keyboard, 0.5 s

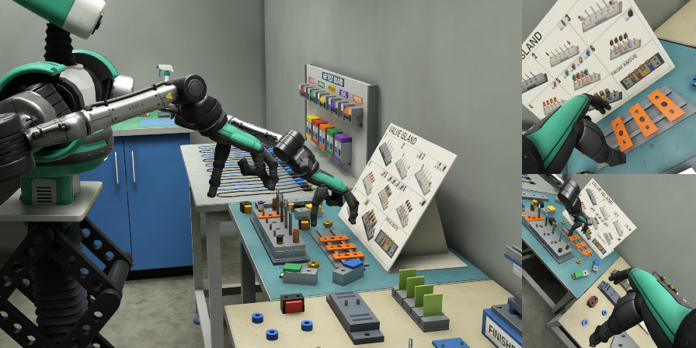R -44 330 1189, 1 100 -1, 91 -1 42, 96, tips 15 -12 123, 23 106 124, 6 106 125, -10 40 66, -21 39 60. L 170 516 1536, 2 100 2, -99 2 -16, 83, tips 15 2 124, 24 -96 126, 6 -96 126, -10 -40 66, -21 -40 59. Base. Camera 582, -1 25 97, 100 2 0

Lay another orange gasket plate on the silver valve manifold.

L> d3 f36 w2 l1
